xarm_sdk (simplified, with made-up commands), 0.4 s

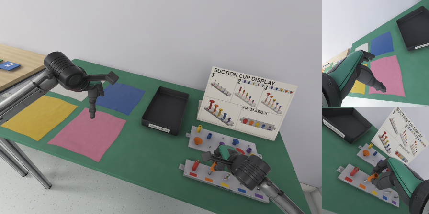R 464 -257 100, 6 0 -100, 95 -32 6, 8, tips 15 35 124, 23 57 125, 6 59 124, -10 43 56, -22 42 51. L 623 192 228, 0 0 -100, -100 -1 0, 96, tips 15 12 123, 21 -106 124, 4 -106 125, -13 -107 122, -28 -104 102. Base. Camera 191 21 619, 74 -11 -67, -4 -99 11
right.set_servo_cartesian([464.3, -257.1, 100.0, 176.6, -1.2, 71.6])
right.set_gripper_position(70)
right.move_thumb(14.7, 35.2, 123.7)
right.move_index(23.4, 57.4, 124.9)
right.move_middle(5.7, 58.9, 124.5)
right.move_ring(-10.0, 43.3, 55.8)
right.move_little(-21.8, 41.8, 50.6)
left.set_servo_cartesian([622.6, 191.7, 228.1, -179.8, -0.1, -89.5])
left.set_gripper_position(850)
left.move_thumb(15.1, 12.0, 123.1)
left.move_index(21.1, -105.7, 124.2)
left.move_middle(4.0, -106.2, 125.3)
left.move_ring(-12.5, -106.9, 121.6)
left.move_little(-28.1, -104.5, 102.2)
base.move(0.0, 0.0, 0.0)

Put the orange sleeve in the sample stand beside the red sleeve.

right.set_servo_cartesian([464.6, -257.3, 88.9, 176.6, -1.2, 71.6])
right.set_gripper_position(0)
right.move_thumb(18.4, 57.1, 114.7)
right.move_index(21.6, 44.8, 120.0)
right.move_middle(5.4, 47.9, 119.1)
right.move_ring(-10.4, 42.8, 55.8)
right.move_little(-21.4, 41.8, 50.6)
